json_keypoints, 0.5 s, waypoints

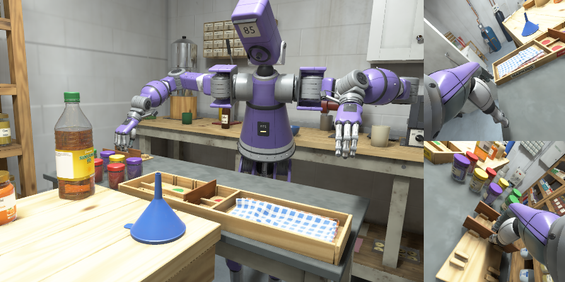R 272 -547 48, 0 0 -100, 97 -25 0, 0, tips 15 39 125, 20 54 125, 4 54 126, -13 53 122. L 492 268 162, 9 -1 -100, -99 11 -9, 96, tips 15 12 123, 21 -106 124, 4 -106 125, -12 -107 121. Base. Camera 1385 151 333, -94 -27 -18, -28 96 3
{"right": {"points": [272.2, -547.0, 167.8, 262.1, -544.9, 47.8, 281.5, -549.8, 47.8], "thumb": [14.6, 39.0, 124.7], "index": [20.2, 53.7, 125.2], "middle": [4.0, 53.7, 125.7], "ring": [-13.2, 53.4, 122.1]}, "left": {"points": [481.9, 269.1, 282.0, 435.0, 274.9, 157.4, 549.8, 261.8, 167.5], "thumb": [15.3, 12.1, 123.0], "index": [21.1, -106.2, 124.0], "middle": [4.1, -106.3, 125.2], "ring": [-12.3, -107.2, 121.4]}, "base": [0.0, 0.0, 0.000]}

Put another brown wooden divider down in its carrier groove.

{"right": {"points": [271.8, -546.0, 189.0, 261.7, -543.9, 69.0, 281.0, -548.8, 69.0], "thumb": [17.0, 60.4, 116.3], "index": [20.1, 44.6, 121.7], "middle": [4.6, 45.9, 121.8], "ring": [-12.2, 48.6, 120.1]}, "left": {"thumb": [15.2, 11.8, 123.2], "index": [21.0, -106.1, 124.0], "middle": [4.1, -106.5, 125.2], "ring": [-12.2, -107.3, 121.4]}}
